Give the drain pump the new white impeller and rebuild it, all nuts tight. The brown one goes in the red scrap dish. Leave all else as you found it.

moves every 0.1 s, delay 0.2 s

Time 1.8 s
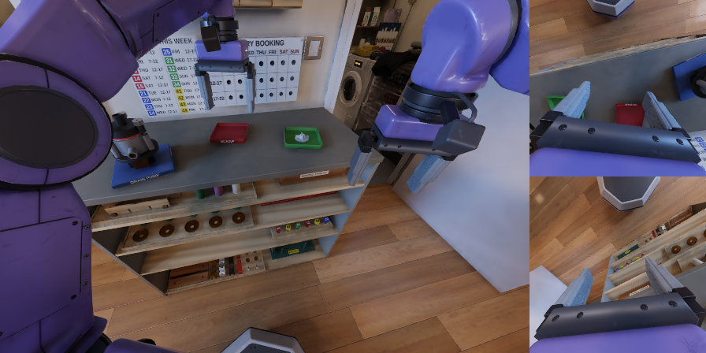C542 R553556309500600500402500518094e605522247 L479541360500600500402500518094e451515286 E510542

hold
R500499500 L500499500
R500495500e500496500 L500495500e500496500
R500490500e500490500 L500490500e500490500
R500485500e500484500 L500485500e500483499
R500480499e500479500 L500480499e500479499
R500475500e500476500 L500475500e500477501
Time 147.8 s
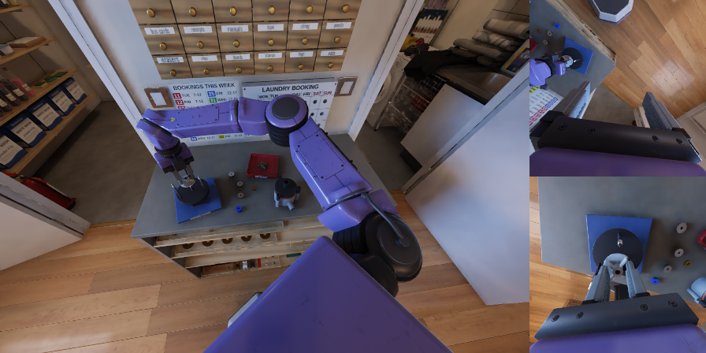C551 R431624351500600500580500559030e513557340 L389539300500600500423500436094e426513231 E460550

hold
hold
hold
hold
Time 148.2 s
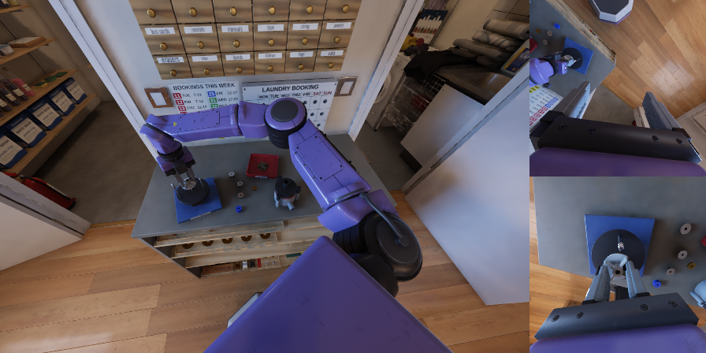C551 R431626352500600500581500559030e513558340 L389539300500600500423500436094e427513231 E460550

R500501500
R501503500
R501507500
R501509500
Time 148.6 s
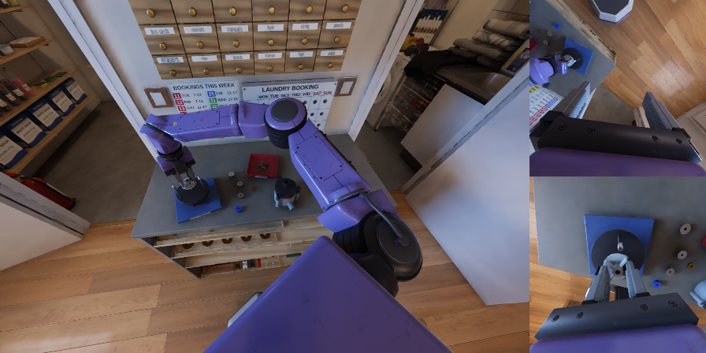C551 R430627352500600500581500559030e513558340 L389539300500600500423500436094e427513231 E460550

R500508500
hold
hold
hold
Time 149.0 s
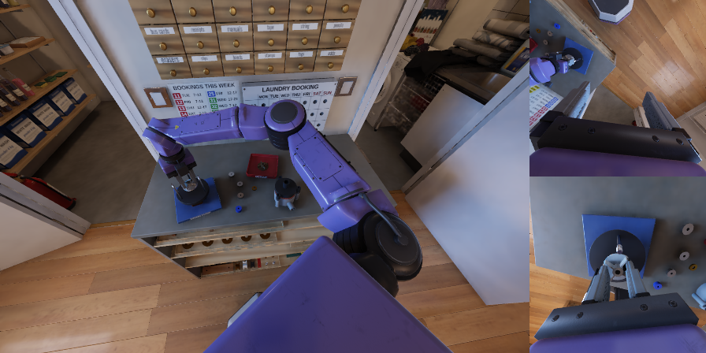C551 R431629352500600500581500559030e513560341 L389539300500600500423500436094e426513231 E460550

R500504500
R500509500
R500511500
R500510499
R500506499
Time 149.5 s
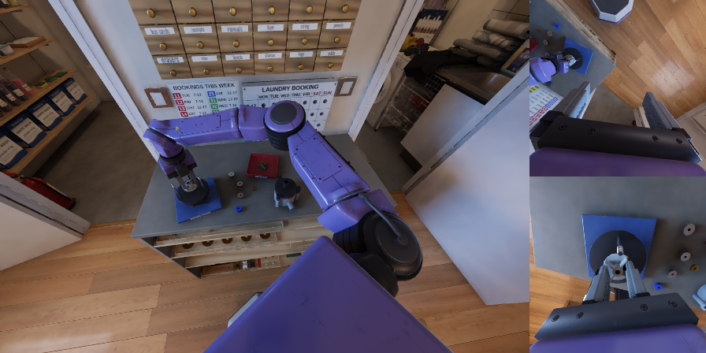C551 R431631352500600500580500559030e512560341 L389539300500600500423500436094e426513231 E460550

hold
hold
hold
R500504500
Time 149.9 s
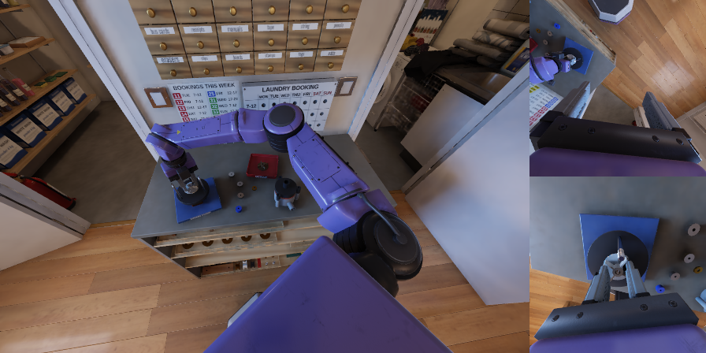C551 R431633352500600500581500559030e512562341 L389539300500600500423500436094e426513231 E460550

R500508500
R500511500
R500510500
hold
hold
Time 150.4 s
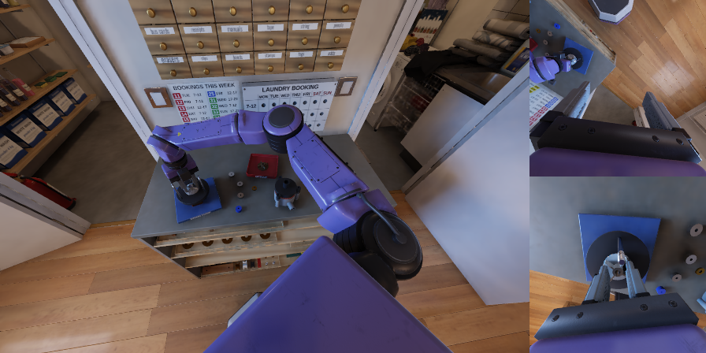C551 R431636352500600500581500559030e512563341 L389539300500600500423500436094e426513231 E460550

R500501500
hold
hold
R500501500500500500516
hold
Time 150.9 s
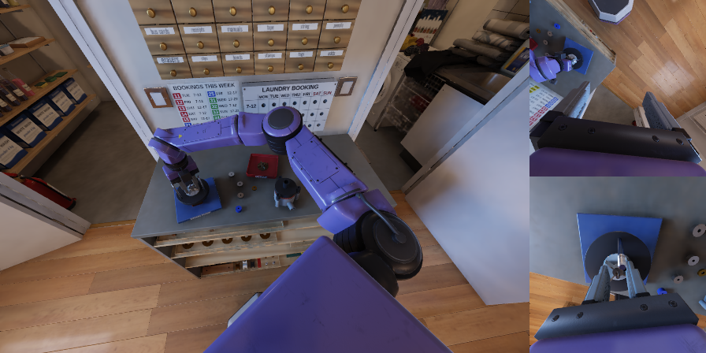C551 R430637352500600500581500559030e512564341 L389539300500600500423500436094e426513231 E460550

hold
hold
R501495500
R501487500
R500474500
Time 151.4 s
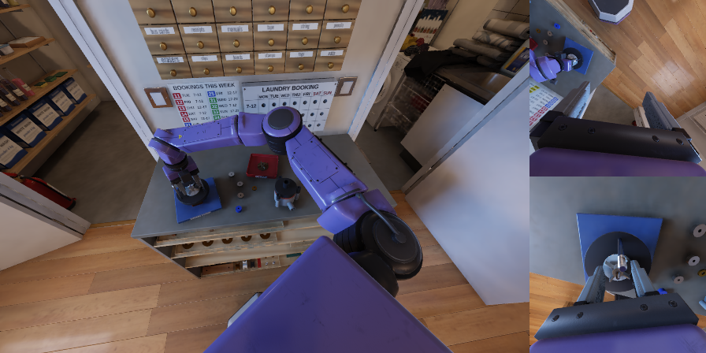C551 R431637352500600500581500559046e512564341 L389539300500600500423500436094e427513231 E460550

R500461500
R500450500
R500443500
R511447502500500500488
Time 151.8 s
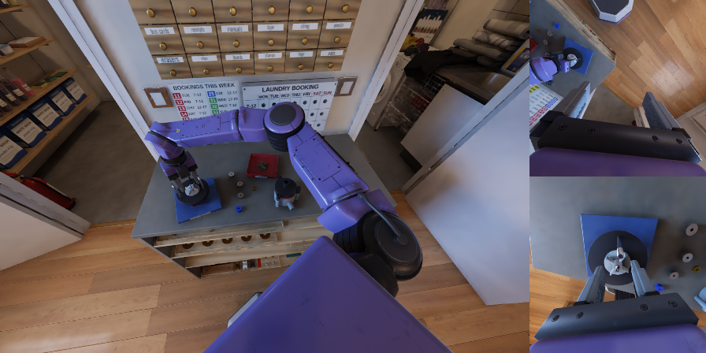C551 R431630352500600500580500559046e513560341 L389539300500600500423500436094e426513231 E460550

R531459506
R552478512
R565495516
R570509517
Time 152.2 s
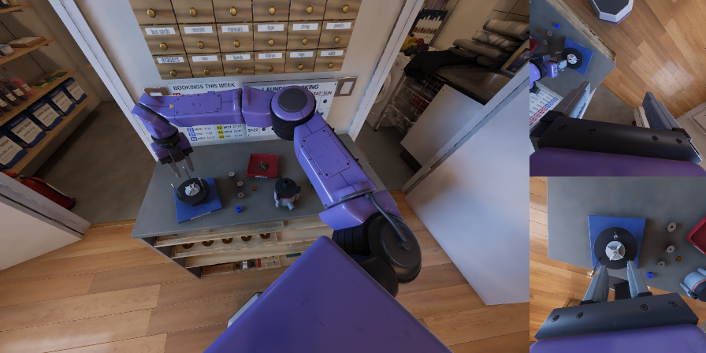C550 R434612353500600500581500559034e518551340 L389539300500600500423500436094e427513231 E460550

R570518517
R567525515
R564531514
R560538513
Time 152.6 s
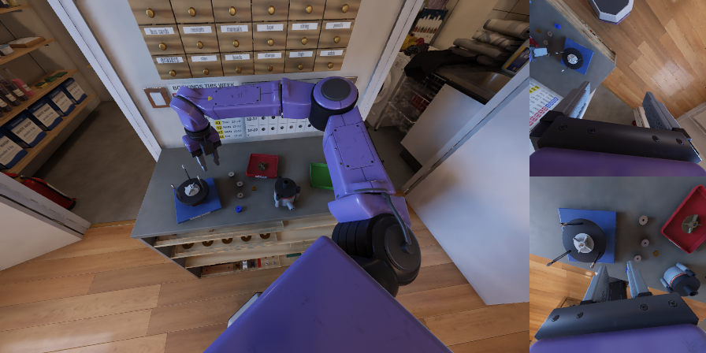C551 R457612358499600500581501559034e539550345 L389539300500600500423500436094e426513231 E460550

R556545513
R547552511e537528498
R537556509
R525554505
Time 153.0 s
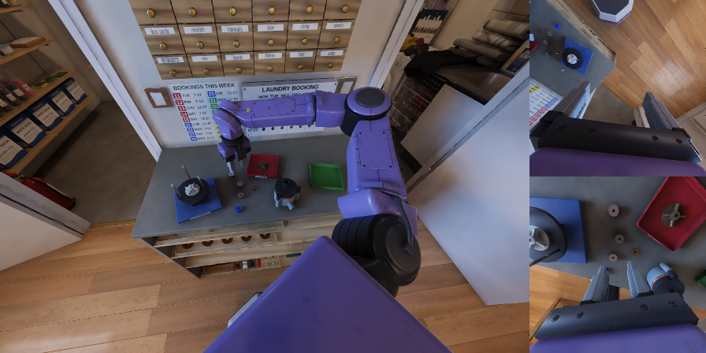C551 R478624363499600500581500559034e559556345 L389539300500600500423500436094e426513231 E460550

R514546503
R506533501
hold
R500506500
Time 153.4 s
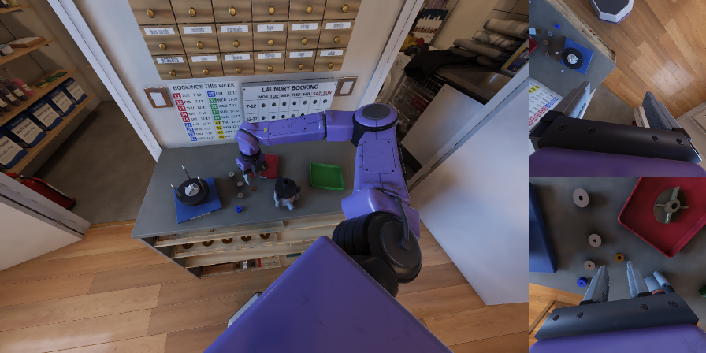C551 R489643365500600500580500559034e567564345 L389539300500600500423500436094e426513231 E460550

hold
hold
hold
R500508500
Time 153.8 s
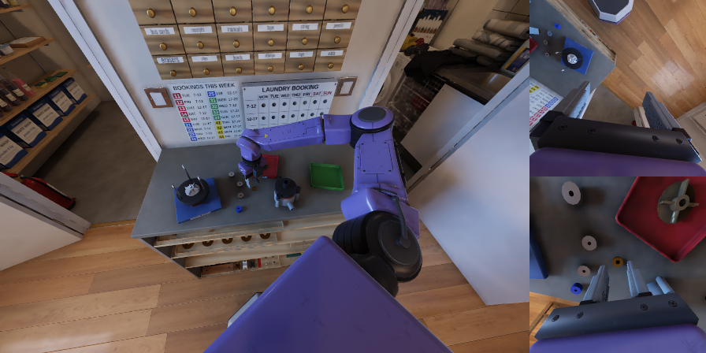C551 R489648365500600500581500559034e566566345 L389539300500600500423500436094e426513231 E460550

R500516500
R500522499
R500520500
R500515499
R500510500
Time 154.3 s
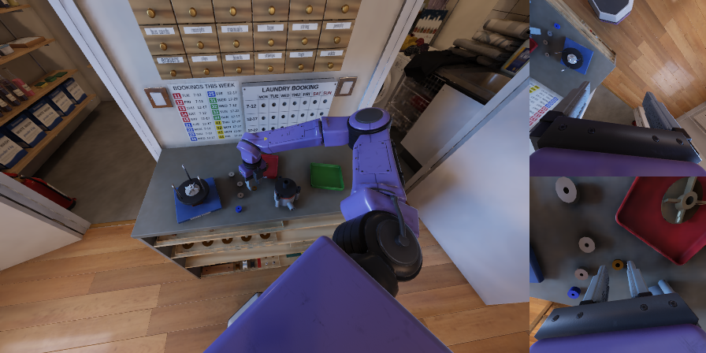C551 R489652365500600500581500559034e565567346 L389539300500600500423500436094e426513231 E460550

hold
R500502500
hold
R500500500500500500466
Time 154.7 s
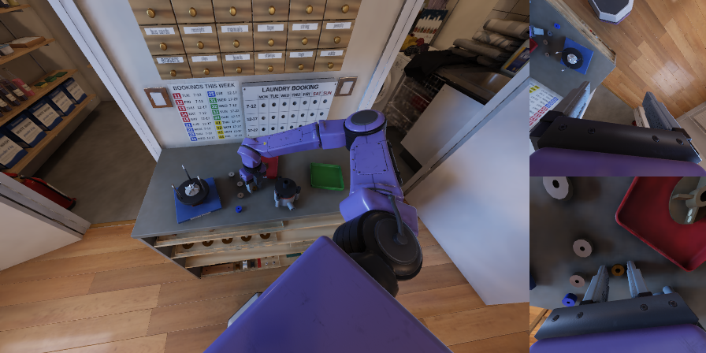C551 R489656365500600500580500559034e564569346 L389539300500600500423500436094e426513231 E460550

hold
hold
hold
R500499500
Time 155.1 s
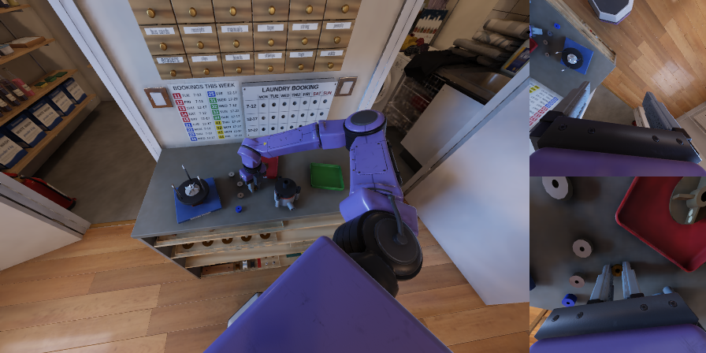C551 R489656365500600500580500559020e564569346 L389539300500600500423500436094e426513231 E460550

R500495500
R500489500
R499478499
R498467499
R493454498
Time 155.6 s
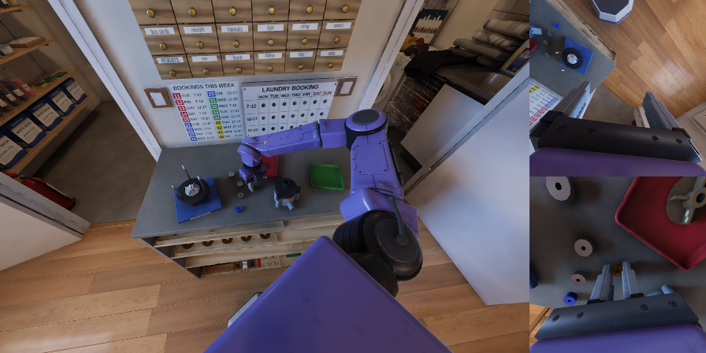C551 R489654365500600500581500559020e564568346 L389539300500600500423500436094e427513231 E460550

R488446497
R479442495
R471442493
R462447491
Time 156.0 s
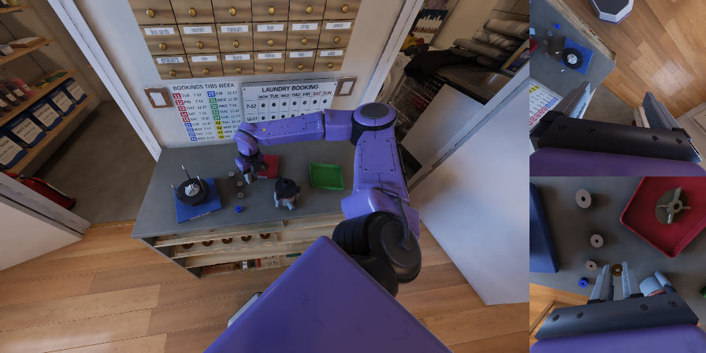C551 R486638365500600500581500559020e566563345 L389539300500600500423500436094e426513231 E460550

R455453489
R449461488
R444467486
R441474486
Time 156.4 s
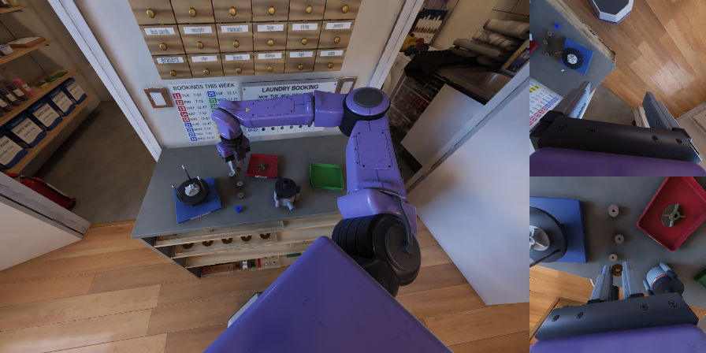C551 R473620362500600500581500559020e557555346 L389539300500600500423500436094e426513231 E460550

R438481485
R437488485
R437496485
R441507486
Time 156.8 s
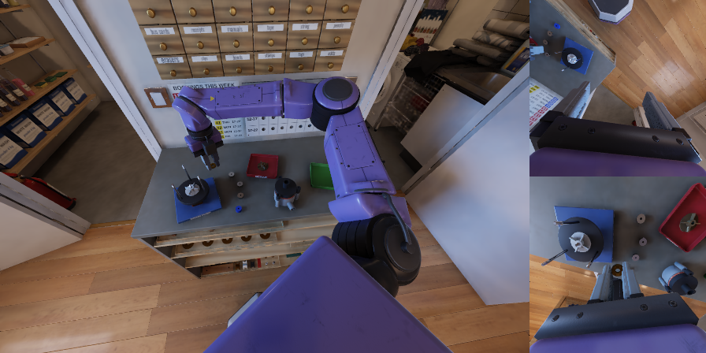C551 R453611357501600500581500559020e538550345 L389539300500600500423500436094e426513231 E460550

R449519488
R467533493
R484543498
R497543501
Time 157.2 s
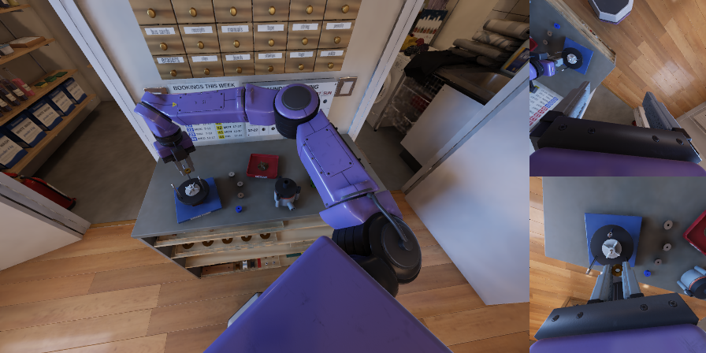C551 R433614352501600499581500559020e517551340 L389539300500600500423500436094e427513231 E460550

R502535501
R502521501
hold
hold
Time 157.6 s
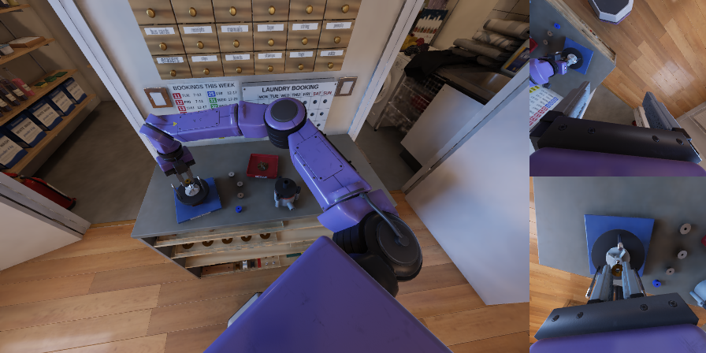C551 R430627351500600500581500559020e512558340 L389539300500600500423500436094e426513231 E460550

hold
hold
R500501500
R500503500
R500507500
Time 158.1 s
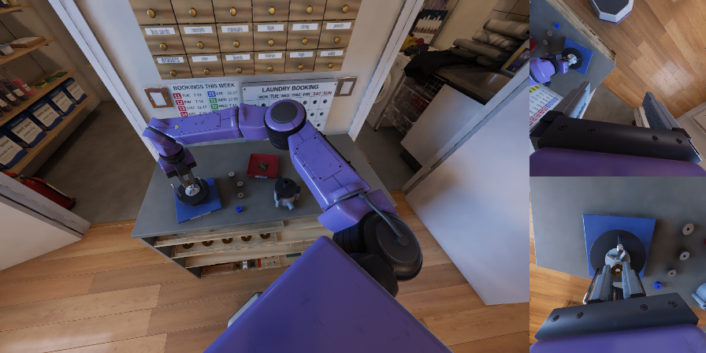C551 R431629352500600500581500559020e513560341 L389539300500600500423500436094e427513231 E460550

R500509500
R500508500
hold
hold
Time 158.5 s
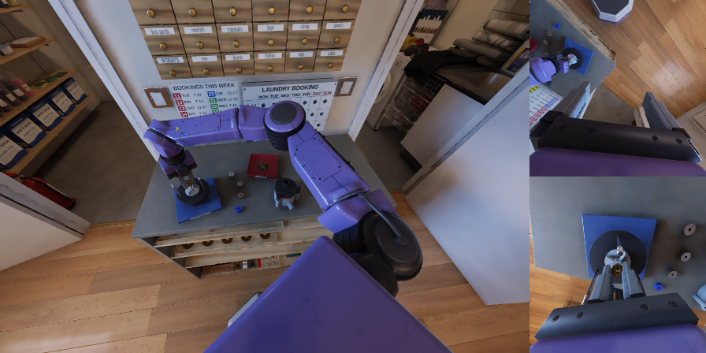C551 R431631352500600500580500559020e512560341 L389539300500600500423500436094e427513231 E460550

hold
R500506499
R500511499
R500512499
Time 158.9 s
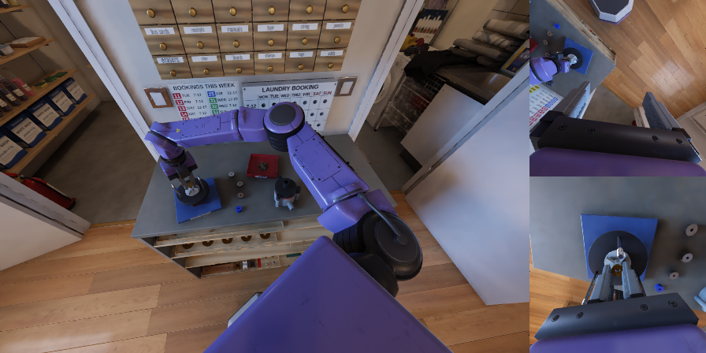C551 R431632352500600500581500559020e512561341 L389539300500600500423500436094e426513231 E460550

hold
hold
hold
hold
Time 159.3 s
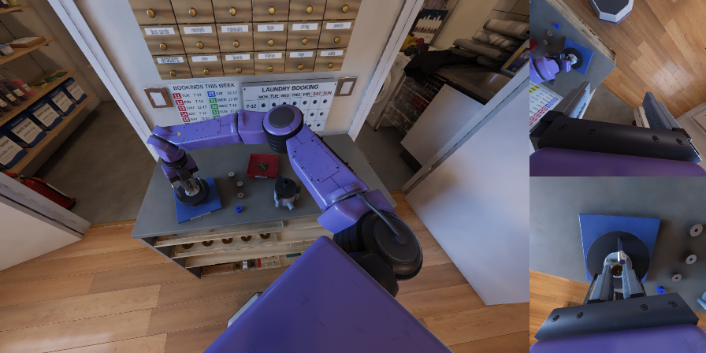C551 R430635352500600500581500559020e512563341 L389539300500600500423500436094e426513231 E460550

R501500500500498500500
R501500500500486500500
R501500501500473500500
R500500501500469500500
R499500501500476500500
R498500500500492500500
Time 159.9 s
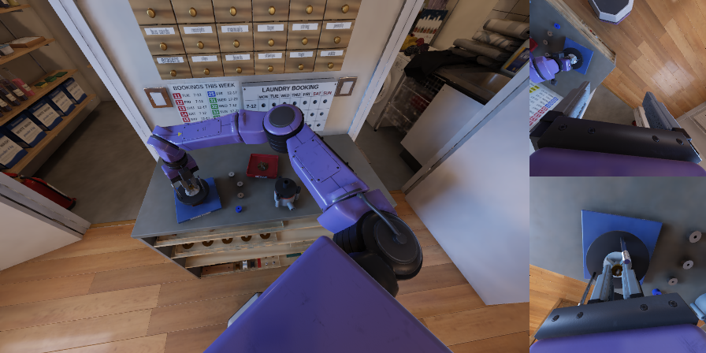C551 R431635352500600500572500570019e512562341 L389539300500600500423500436094e427513231 E460550

R498500499500507500500
R499500498500523500500
R500500498500534500500
R501500498500541500500
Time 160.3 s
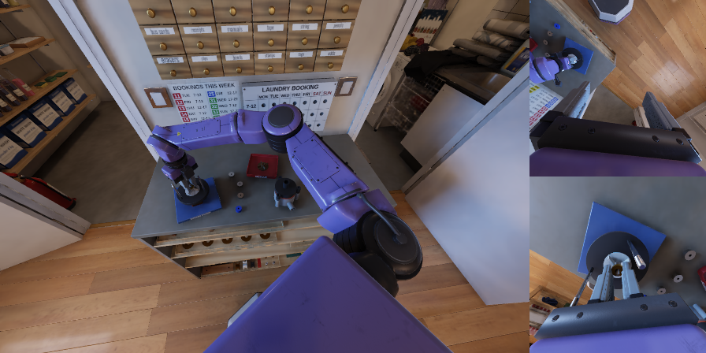C551 R430635352500600500559500581019e512562341 L389539300500600500423500436094e426513231 E460550

R501500498499541500500
R502500499500534500500
R502500500500524500500
R502500500500508500500
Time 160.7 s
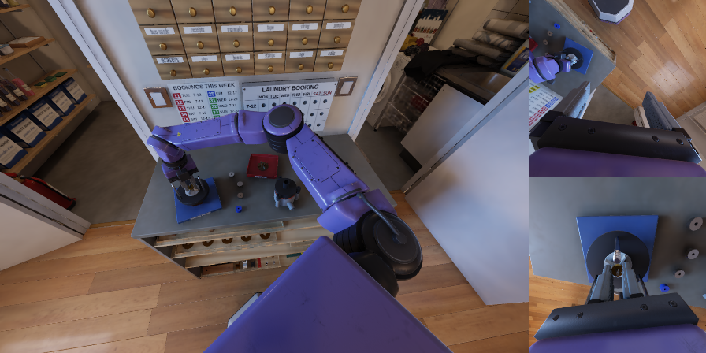C551 R431635351500600500588500548019e512563341 L389539300500600500423500436094e427513231 E460550

R501500501499493500500
R500500500499477500500
R500500500500469500500
R499501499500474500500
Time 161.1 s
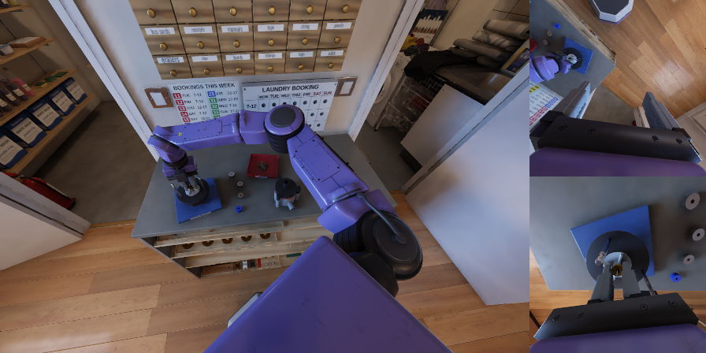C551 R431635352500600500595500533019e513563341 L389539300500600500423500436094e427513231 E460550

hold
hold
R500501500500499500500
hold
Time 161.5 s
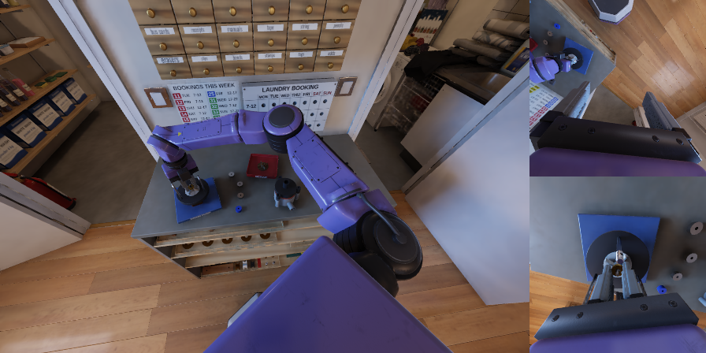C551 R430635352500600500581500559019e512563341 L389539300500600500423500436094e426513231 E460550

hold
R500499500
R500497500
R500496500
hold
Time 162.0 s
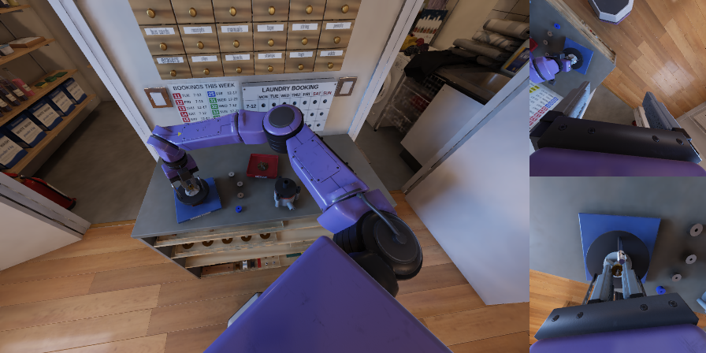C551 R431635352500600500580500560019e512563341 L389539300500600500423500436094e426513231 E460550

hold
hold
R500500500
hold
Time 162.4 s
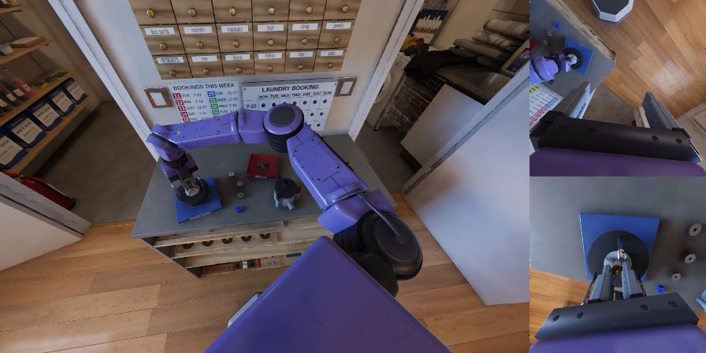C551 R431634352500600500580500559019e512562341 L389539300500600500423500436094e427513231 E460550

hold
R500501500
R500503500
R500505501
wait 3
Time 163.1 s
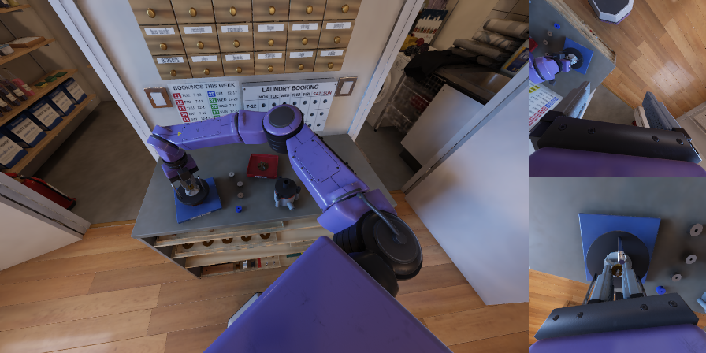C551 R431635352500600499580500559019e512563341 L389539300500600500423500436094e426513231 E460550

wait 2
R501501500500498500500
R501501501500486500500
R501501501500473500500
R500501501500469500500
R499501501500476500500
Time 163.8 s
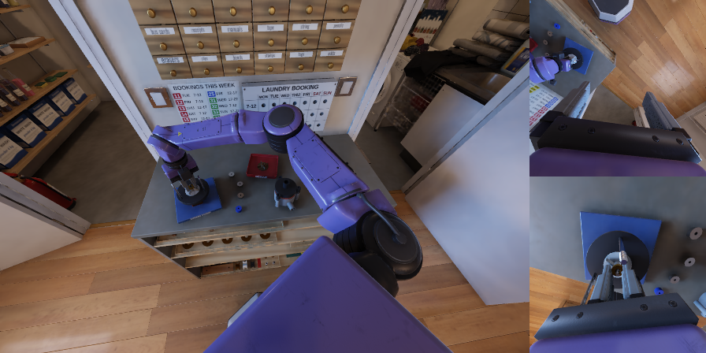C551 R431635352500600500575500566019e512563341 L389539300500600500423500436094e427513231 E460550

R499501500500492500500
R499501499500507500500
R499501499500523500500
R500501498500534500500
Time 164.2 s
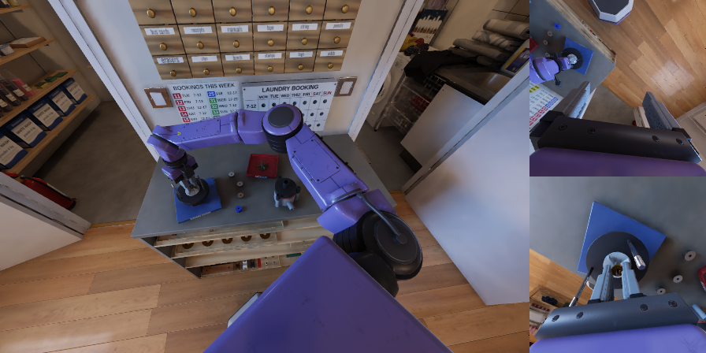C550 R430635352500600500557500582019e512562341 L389539300500600500423500436094e426513231 E460550

R501501499500541500500
R501501499500542500500
R502501500500535500500
R501501500500525500500
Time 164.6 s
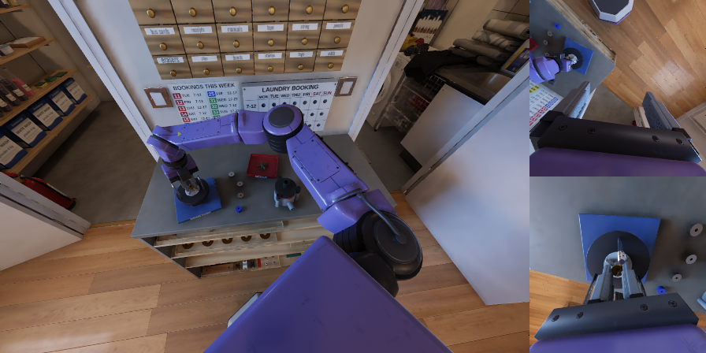C551 R431635352500600500584500554019e512562341 L389539300500600500423500436094e426513231 E460550

R501501501500508500500
R501501501500494500500
R500501501500477500500
R500501500500469500500
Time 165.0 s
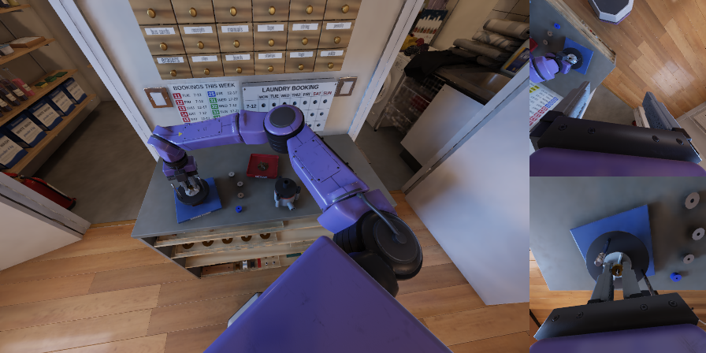C551 R431635352500600500595500531019e513563341 L389539300500600500423500436094e427513231 E460550

R500501500500473499500
hold
hold
hold
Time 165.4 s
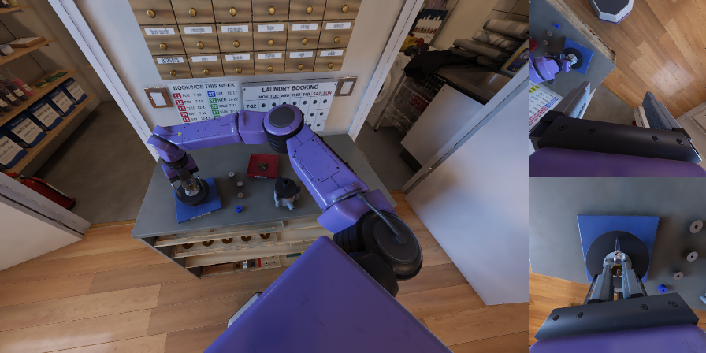C551 R431635352500600500582500558019e512563341 L389539300500600500423500436094e426513231 E460550

hold
R500499500
R500498500
R500497500
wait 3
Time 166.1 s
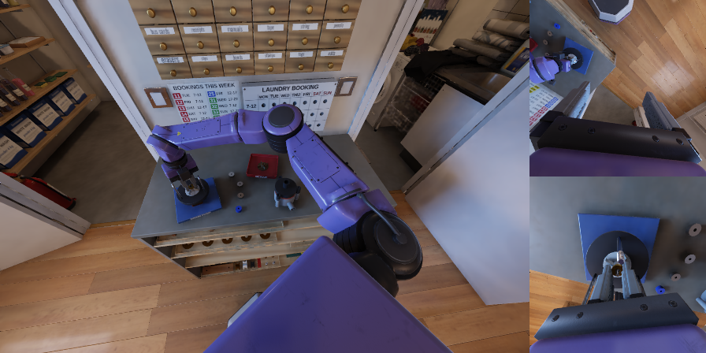C551 R431635352501600500581500559019e512562341 L389539300500600500423500436094e427513231 E460550

hold
hold
R499501500
R499503500
R499504500
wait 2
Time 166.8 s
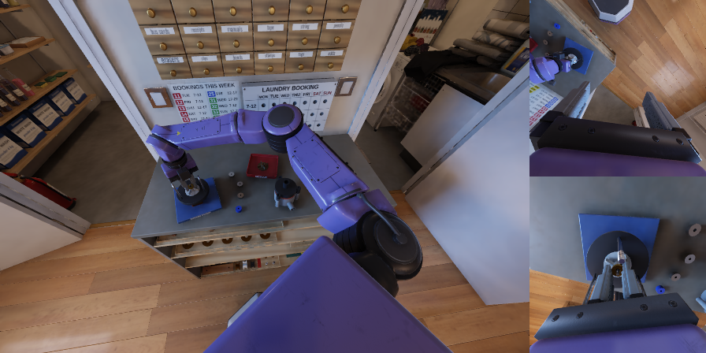C551 R430635352501600500581500559019e512562341 L389539300500600500423500436094e426513231 E460550

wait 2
R500501500500498500500
R501501501500486500500
R501501502500473500500
R500501502500469500500
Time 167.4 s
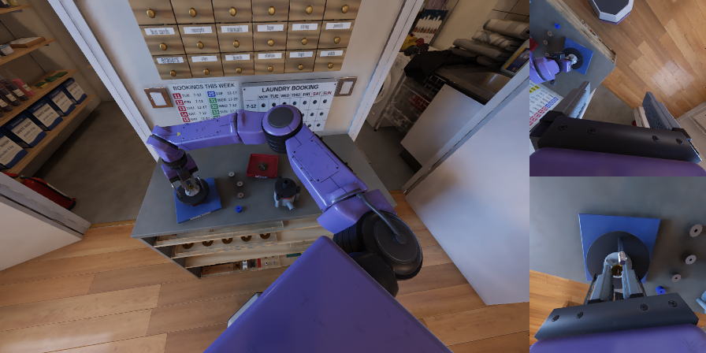C551 R430635352500600500580500560019e511563341 L389539300500600500423500436094e426513231 E460550

R499501501500476500500
R499501500500492500500
R499501500500507500500
R499501499500523500500
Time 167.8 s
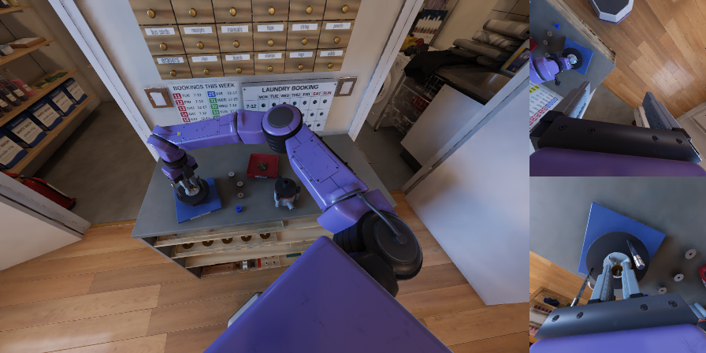C550 R430635352501600500557500582019e511562341 L389539300500600500423500436094e426513231 E460550

R499501499500534500500
R500501499500540500500
R501501499500541500500
R501501500500535500500
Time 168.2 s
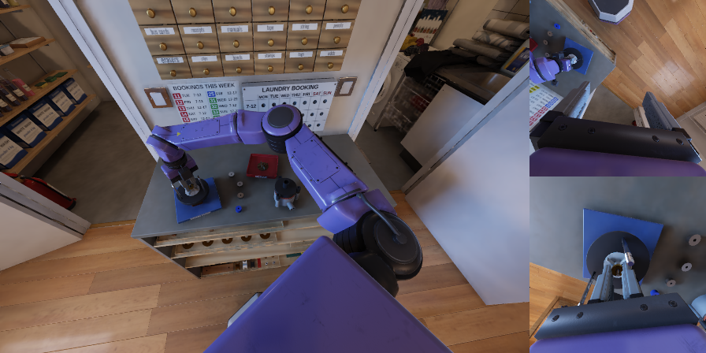C551 R430635352500600500577500564019e511562341 L389539300500600500423500436094e426513231 E460550

R501501501500525500500
R501501501500509500500
R501501502500493500500
R500501501500477500500
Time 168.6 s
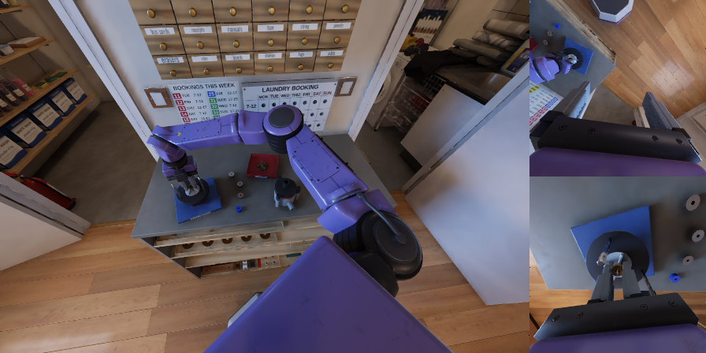C551 R431635352500600500595500530019e512563341 L389539300500600500423500436094e426513231 E460550

R499501501500468500500
R499501500500474500500
R499501500500485500500
hold
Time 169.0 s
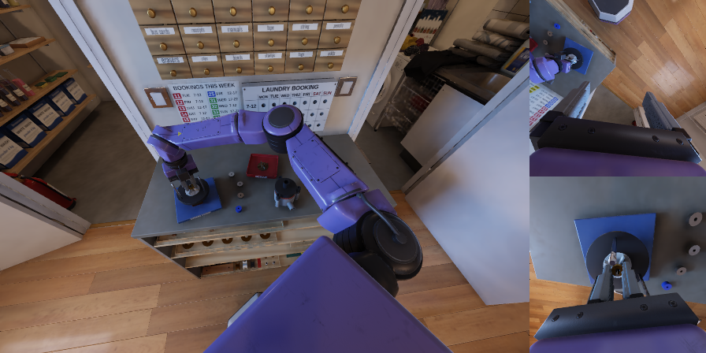C551 R431635352500600500585500553019e512563341 L389539300500600500423500436094e426513231 E460550

hold
hold
R500501500500500500515
hold
R500501500
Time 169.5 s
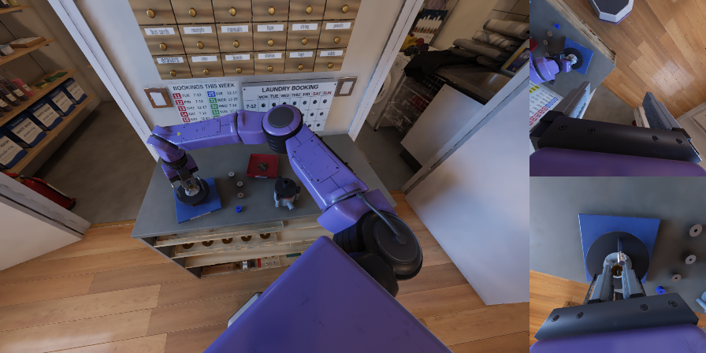C551 R430635352500600500580500559019e511563341 L389539300500600500423500436094e426513231 E460550

hold
R500496500
R500488500
R500476500
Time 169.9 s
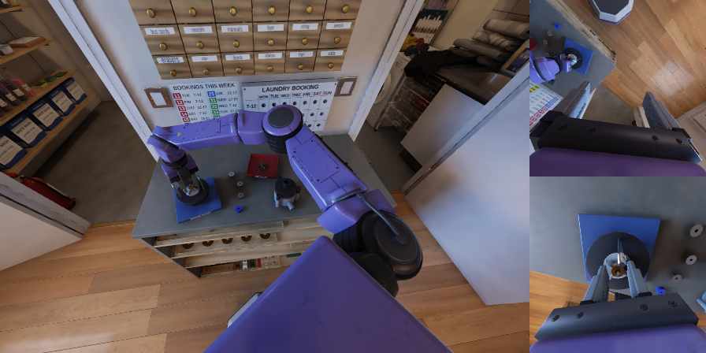C551 R430635352500600500580500559034e512563341 L389539300500600500423500436094e427513231 E460550

R500465500
R500454500
R500448499
R510450497500497500504
